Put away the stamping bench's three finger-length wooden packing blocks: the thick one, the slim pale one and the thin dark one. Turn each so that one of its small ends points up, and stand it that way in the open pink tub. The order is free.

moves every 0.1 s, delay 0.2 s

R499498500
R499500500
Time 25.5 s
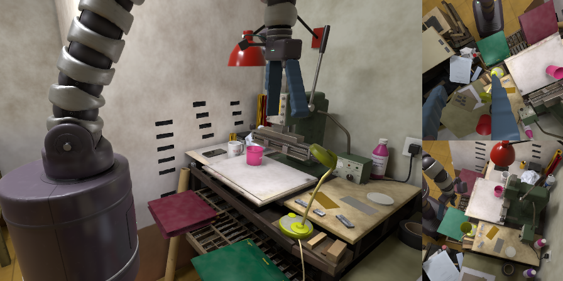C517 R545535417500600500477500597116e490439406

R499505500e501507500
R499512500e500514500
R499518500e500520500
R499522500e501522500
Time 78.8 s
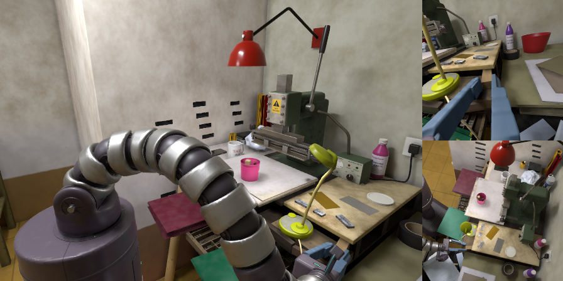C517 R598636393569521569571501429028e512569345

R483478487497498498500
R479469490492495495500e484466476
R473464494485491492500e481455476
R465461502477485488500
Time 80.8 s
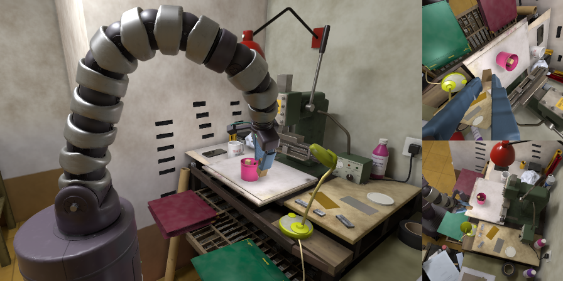C517 R544579455512586550461457582028e486480404

R488489548486470490500
R491495542489475493500
R494498535491479495500
R496499526493485497500
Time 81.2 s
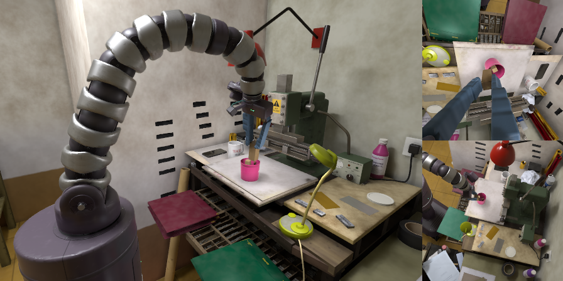C517 R539573478507595530421486559028e483480431

R498501518495490498500
R499501510498493499500
R500500505499496499500
R500499502
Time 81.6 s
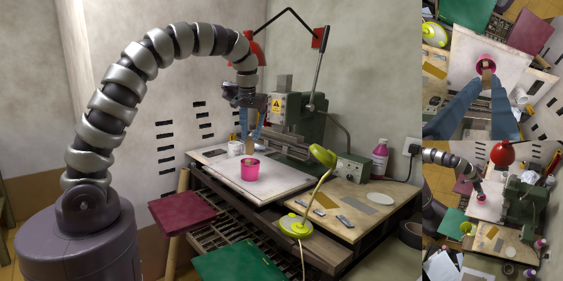C517 R538574489505598521409496542028e485483442

hold
hold
hold
hold
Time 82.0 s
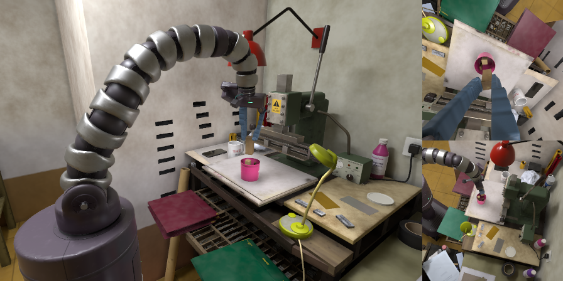C517 R538575490505598520408497540028e485484443

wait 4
R499498498
hold
hold
hold
R500501498499499501500
R500504496498499502500
R501511496497500503500
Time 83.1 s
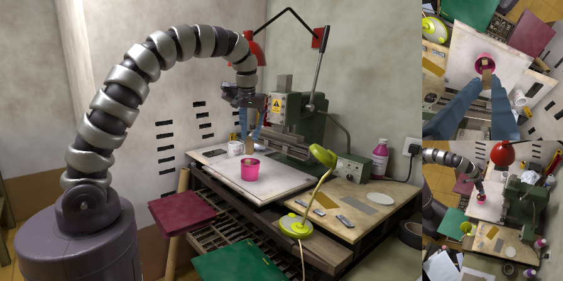C517 R538575490505598520408497540028e486484443

R500517496496500503500
R500523496
R499525497
R499527498
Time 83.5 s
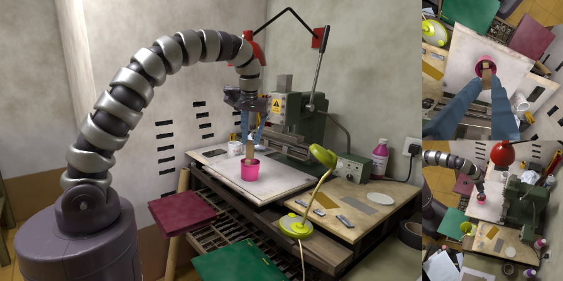C517 R539581488501599515408495539028e490489445

R500526499
R499522499
R499517499
R499512499
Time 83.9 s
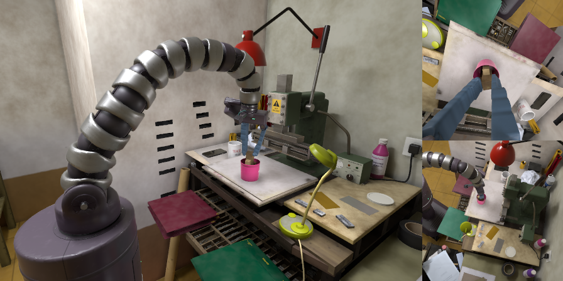C517 R539593488501599515408494539028e492494447

R499507499
R499503499
R500501499
hold
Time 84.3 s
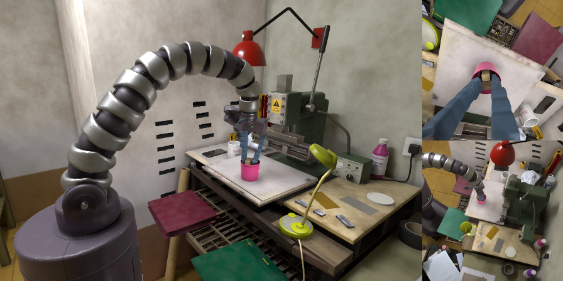C517 R538599488501599515408495540028e492496447

hold
hold
R499498499500500500510
R499498499500500500504
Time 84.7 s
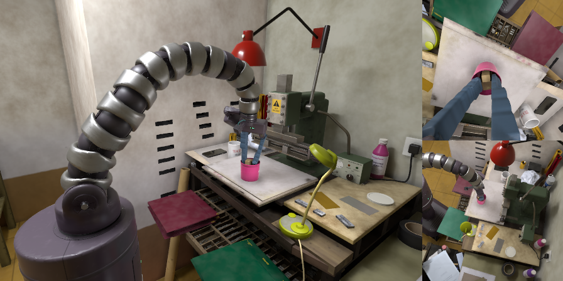C517 R539600488501599515408495540028e492496447

hold
hold
hold
hold
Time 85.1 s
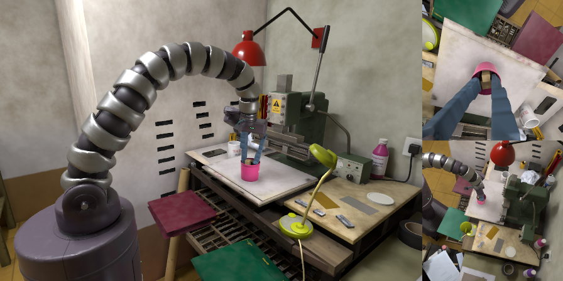C517 R538599488501599515408495540033e492496448

hold
hold
R499496499
R499493499
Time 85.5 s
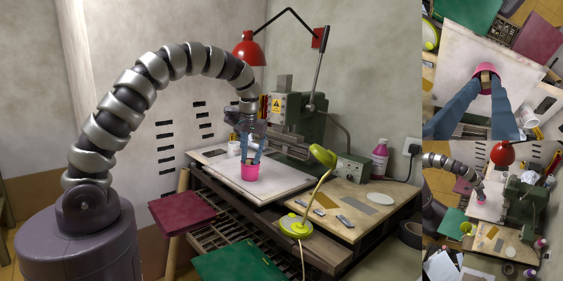C517 R538599488501599515408495540033e492496447

R499488500
R498482499
R497477497503498499500
R495476494506497498500
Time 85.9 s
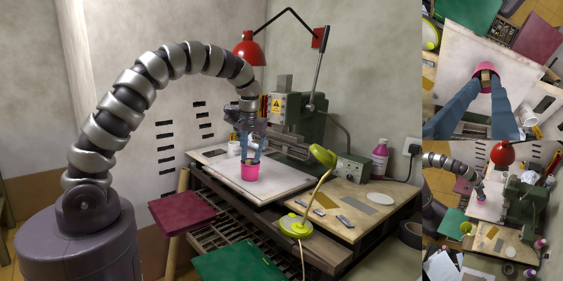C517 R538596488501599515408495540033e491494447

R493480489510495495500e480480477
R491485486514493493540
R490491482516492492540
R487497484518491491540
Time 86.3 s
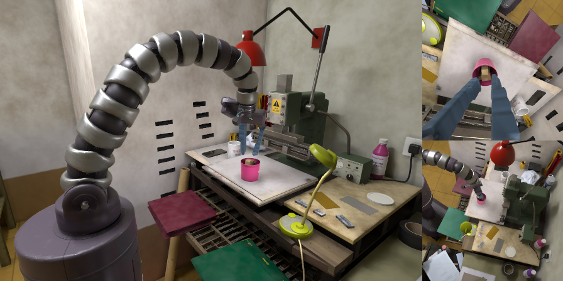C517 R536588485506596527406497533033e483485436

R487500485516492491540
R488501487513493493540e500506448
R491500492509495495540e502508464
R496500496505497497540e502506479
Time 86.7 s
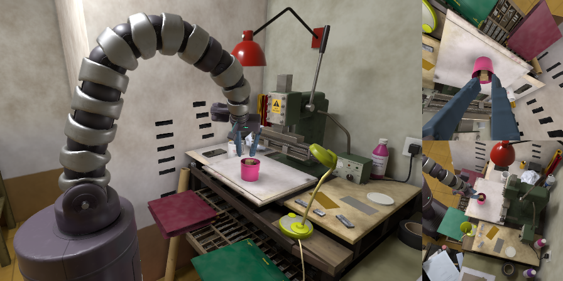C517 R531587478514585551402503521033e481484410

R496500498502498499540
R499499498501499499533
hold
hold
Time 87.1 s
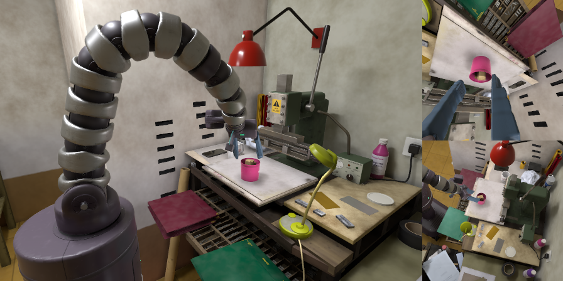C517 R529588477515580558402505517092e482486403

hold
hold
hold
hold
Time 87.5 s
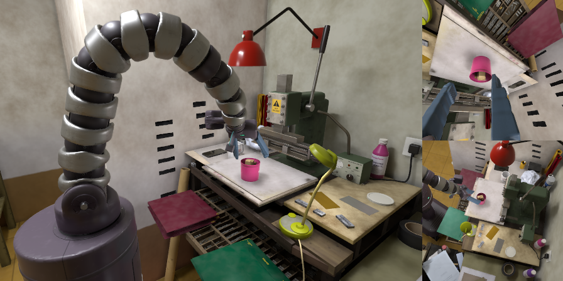C517 R530588477515580558402506517096e482486403

R500502502
R501506505
R502513509
R503519512
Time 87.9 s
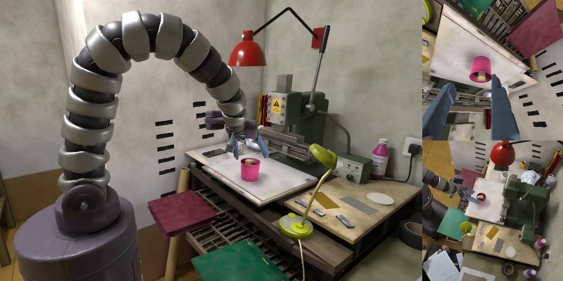C517 R530589478515580558402506517096e483487404

R502522515
R502520514
R503516513
R503513511500500500492
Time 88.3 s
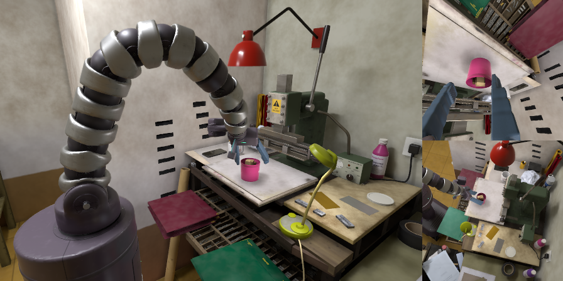C517 R532599484514580558402505517096e489494409

R501511508500500500500
R501508506
R500504504
R500501502
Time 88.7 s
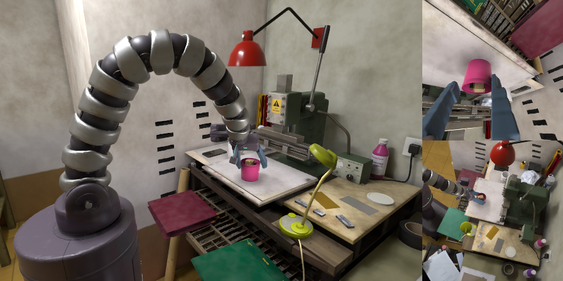C517 R534604488514580558402505517088e493498412

hold
hold
R500498499500500500490
hold
R499499500
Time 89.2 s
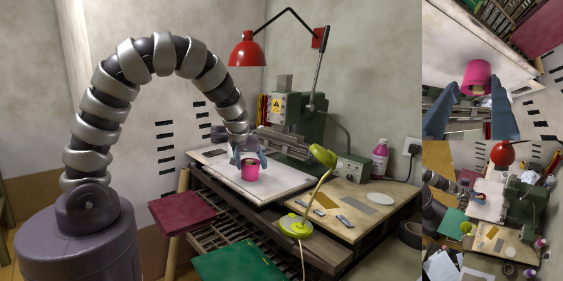C517 R534605488514580558402505517088e494499413

hold
hold
R499499500500500500495
hold
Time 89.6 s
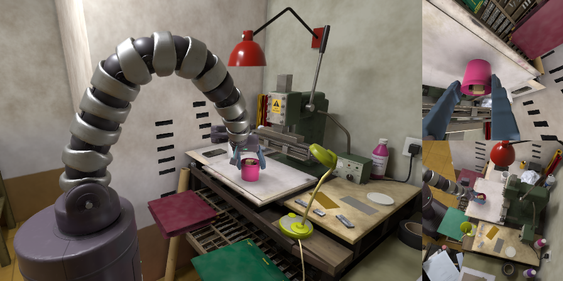C517 R534605488514580558402505517081e493499413

hold
R499498500
R499497500
R500495502
R500493505501501499500
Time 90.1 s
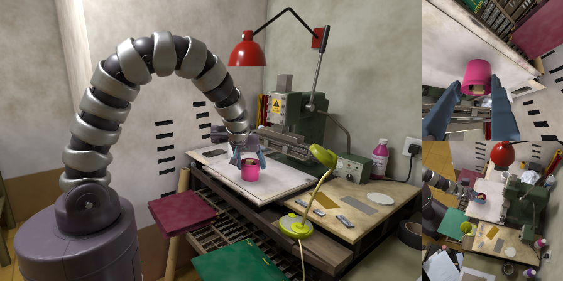C517 R534605489514580558402505517081e493499413

R502492510501503499500
R503492516500505500500
R506493524500507500500
R508495530500508499500
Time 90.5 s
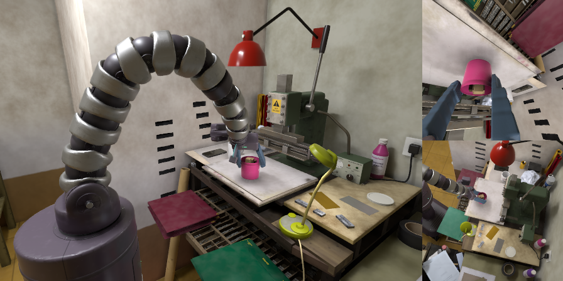C517 R535603492516580558402505520081e492497418

R509496532501509498500
R509496533501510498500
R509498534501510499500
R508499534501510499500
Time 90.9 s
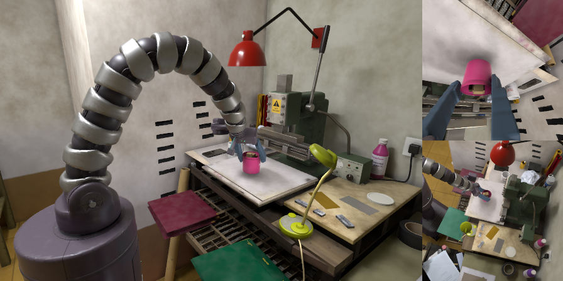C517 R539601505523580555405505532081e489497434

R509498533501510499500
R509498531501509499500e485509542
R508501528501508499500e487512536
R508500524501507498500
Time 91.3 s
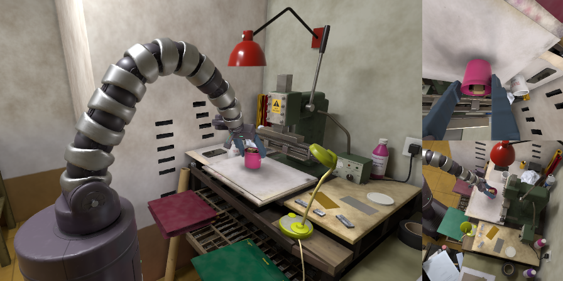C517 R542601521530581551411505545081e483500454

R506500518501506499500
R504501513502504499500
R503501507
R501502502
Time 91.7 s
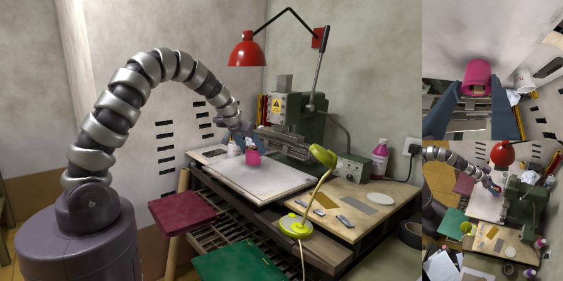C517 R545603531535580548416505553081e479505463

R500502499500501500500
R500501499
hold
hold
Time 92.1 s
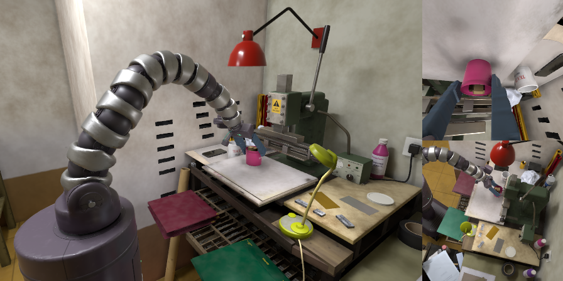C517 R546605532536580548416505555081e480506464

R499500499
hold
hold
R499500499500500500515
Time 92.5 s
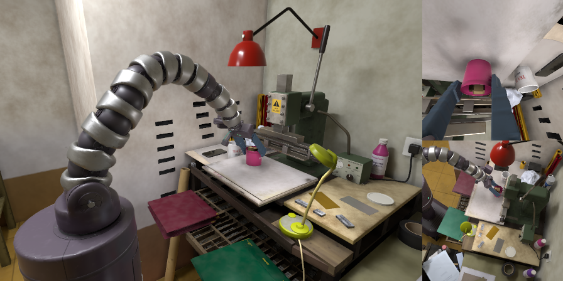C517 R546605533536580548416505555081e480506464

hold
hold
hold
R499497498
